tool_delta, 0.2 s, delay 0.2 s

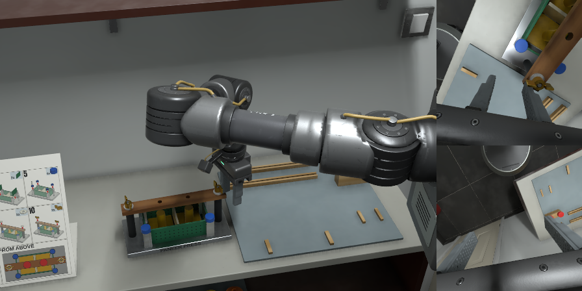R 604 615 1086, 0 100 0, -100 0 1, 110. L 25 932 1077, 0 100 0, -50 0 87, 45. Base. Camera 1066, 0 59 81, 100 1 0

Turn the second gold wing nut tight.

R500500500 L529508500500500474499 B500500500
